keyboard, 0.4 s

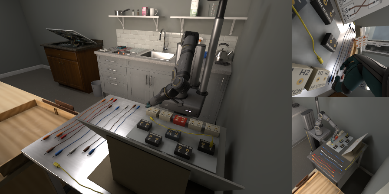R 42 431 677, -15 73 66, -92 14 -37, 11, tips 14 23 90, 15 56 92, 5 36 63. Base. Camera 621, 1 49 87, 100 -1 0

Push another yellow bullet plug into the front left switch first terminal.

> a3 f30 s3 k4 e1 j3 x1
